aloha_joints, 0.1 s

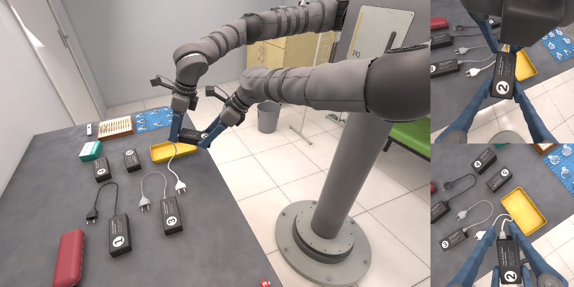R joints 87 5 -91 55 -138 94 41, 732 -35 148, 34 -9 -94, -30 -95 -2, 32. L joints 93 23 -109 102 -149 64 -122, 632 -6 130, 60 -24 -77, -37 -93 0, 49. Camera 690 587 562, -12 -78 -61, -98 20 -7
[1.626, 0.401, -1.907, 1.775, -2.606, 1.121, -2.122, 0.39, 1.525, 0.096, -1.594, 0.955, -2.408, 1.635, 0.723, 0.26]

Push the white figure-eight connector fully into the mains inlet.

[1.626, 0.402, -1.906, 1.778, -2.610, 1.122, -2.120, 0.31, 1.557, 0.096, -1.592, 0.951, -2.394, 1.660, 0.700, 0.26]
